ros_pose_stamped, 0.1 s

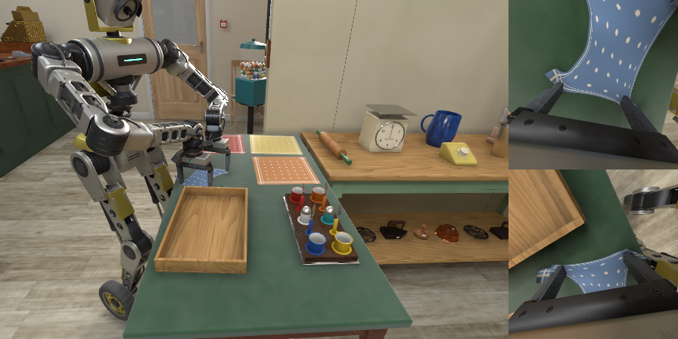R 337 4 13, 0 2 -100, -98 -20 0, 104. L 316 156 13, 0 -1 -100, -98 -19 0, 106. Base. Camera 909 -700 543, -38 80 -46, 89 45 4
right_pose: {position: {x: 0.3365, y: 0.0044, z: 0.0131}, orientation: {x: -0.774, y: 0.633, z: 0.009, w: 0.008}}
right_gripper: {position: 0.1042}
left_pose: {position: {x: 0.3162, y: 0.1562, z: 0.0130}, orientation: {x: 0.772, y: -0.635, z: 0.002, w: 0.002}}
left_gripper: {position: 0.1057}
base: {forward: 0.0000, left: 0.0000, turn_left: 0.000}

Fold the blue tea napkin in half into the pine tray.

right_pose: {position: {x: 0.3354, y: -0.0077, z: -0.0079}, orientation: {x: -0.776, y: 0.630, z: -0.003, w: 0.000}}
right_gripper: {position: 0.1056}
left_pose: {position: {x: 0.3110, y: 0.1575, z: -0.0060}, orientation: {x: 0.775, y: -0.632, z: -0.001, w: -0.001}}
left_gripper: {position: 0.1068}
